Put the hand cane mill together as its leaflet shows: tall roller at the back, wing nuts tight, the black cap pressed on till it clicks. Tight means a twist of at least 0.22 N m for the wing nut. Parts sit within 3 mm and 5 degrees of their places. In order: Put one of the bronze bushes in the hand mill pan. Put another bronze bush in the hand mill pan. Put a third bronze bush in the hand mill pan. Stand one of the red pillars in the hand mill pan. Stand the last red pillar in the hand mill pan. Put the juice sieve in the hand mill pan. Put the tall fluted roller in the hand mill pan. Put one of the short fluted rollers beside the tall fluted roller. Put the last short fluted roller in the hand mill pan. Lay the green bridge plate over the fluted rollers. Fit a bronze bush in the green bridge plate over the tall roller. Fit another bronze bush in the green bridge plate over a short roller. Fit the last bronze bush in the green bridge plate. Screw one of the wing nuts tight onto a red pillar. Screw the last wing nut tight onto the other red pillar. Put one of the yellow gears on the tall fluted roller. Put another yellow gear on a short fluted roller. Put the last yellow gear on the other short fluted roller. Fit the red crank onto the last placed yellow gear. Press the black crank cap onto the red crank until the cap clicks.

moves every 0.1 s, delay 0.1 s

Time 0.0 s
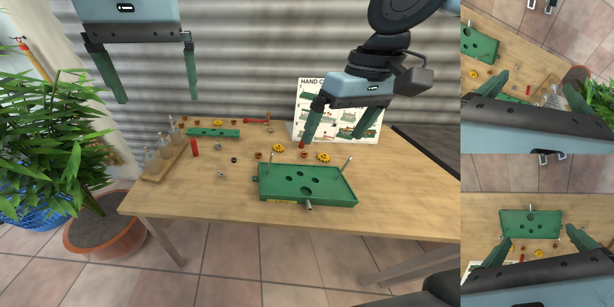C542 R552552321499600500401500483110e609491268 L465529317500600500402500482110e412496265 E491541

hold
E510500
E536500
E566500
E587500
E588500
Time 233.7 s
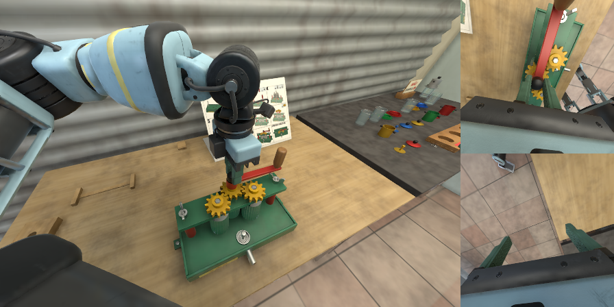C542 R607545292500600500475500597110e618494216 L499573309500600500544500410023e422519311 E517541

L500500500
hold
hold
hold
hold
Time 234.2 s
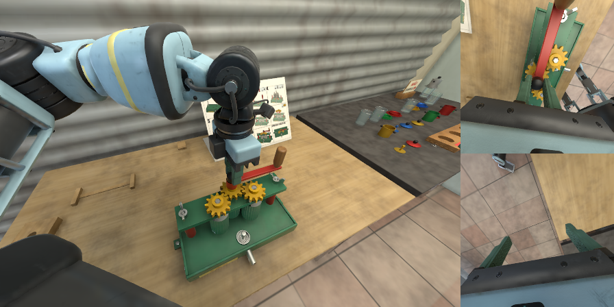C542 R607545292500600500475500597110e618494216 L499573309500600500544500410023e422519311 E517541

hold
L500498501
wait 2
L501498500
L501499500501500500513
hold
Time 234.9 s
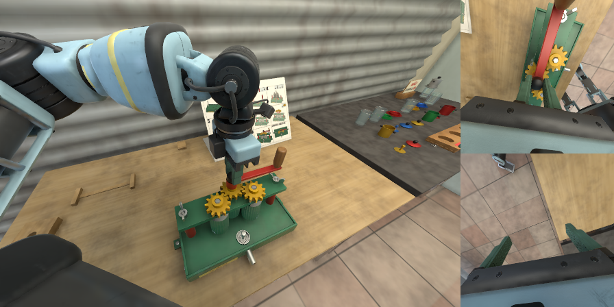C542 R607545292500600500475500597110e618494216 L499573309500600499544500410023e422519311 E517541

hold
hold
L500501500
hold
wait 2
L495484499500500500540
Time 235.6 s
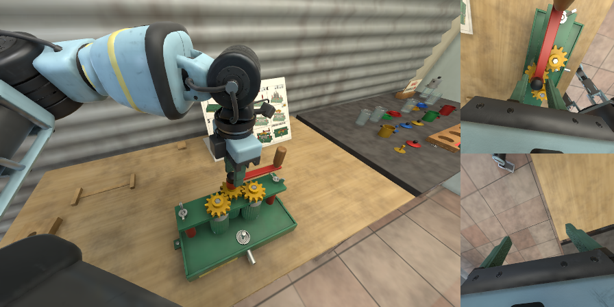C542 R607545292500600500475500597110e618494216 L499573309500600500544500410036e422519311 E517541

L487467498500500500540
L469463496500500500540
L453468494500500500529
L446470494e451494482
L447472494e454495479
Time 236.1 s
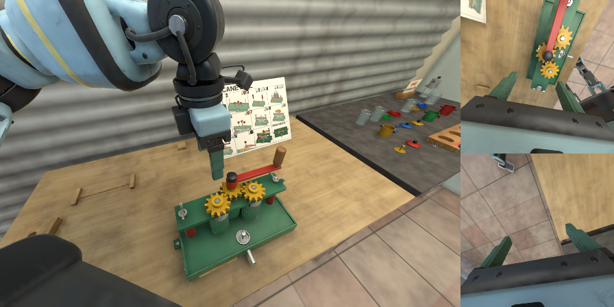C542 R607545292500600500475500597110e618494216 L481555307501600501544500410080e404514304 E517541

L458478495499500501500
L471485496
L485492498
hold
hold
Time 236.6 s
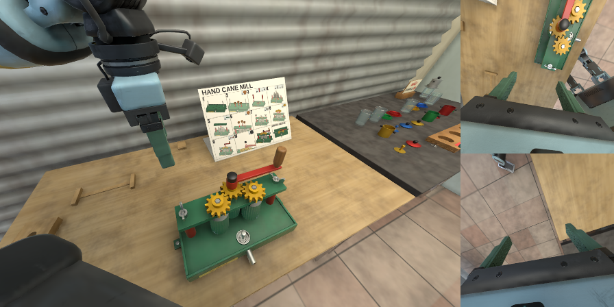C542 R607545292500600500475500597110e618494216 L467547304500600500544500410080e393514298 E517541

hold
hold
hold
hold
hold
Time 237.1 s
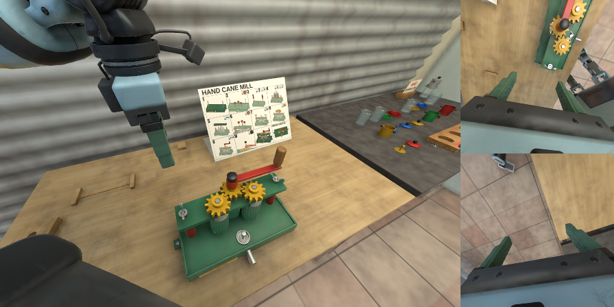C542 R607545292500600500475500597110e618494216 L467548304500600500544500410080e393514298 E517541

hold
hold
hold
hold
hold
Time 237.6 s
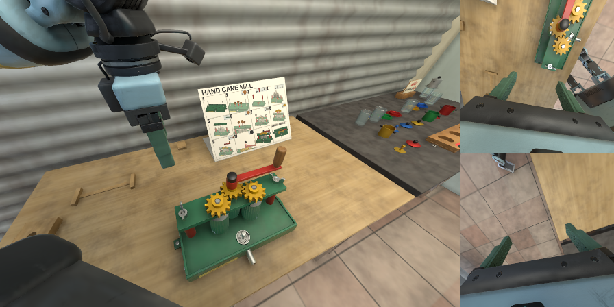C542 R607545292500600500475500597110e618494216 L467548305500600500544500410080e393514298 E517541

done
